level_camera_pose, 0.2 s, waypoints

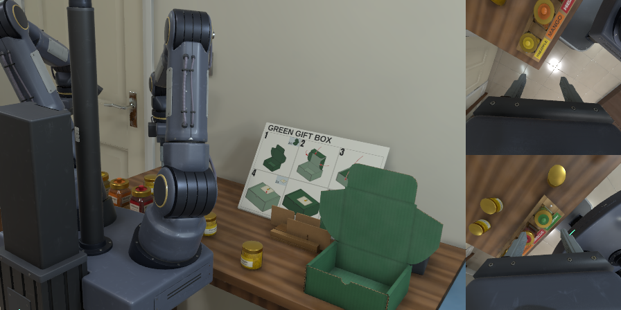R -176 478 1374, 0 100 0, 18 0 -98, 70. L -474 445 1495, 0 100 0, -15 0 -99, 70. Base. Camera 686, 1 31 95, 100 -4 0
R456619594500600500518500402070 L382611624500600500485500401070 B500500500

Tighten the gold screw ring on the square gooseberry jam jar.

done
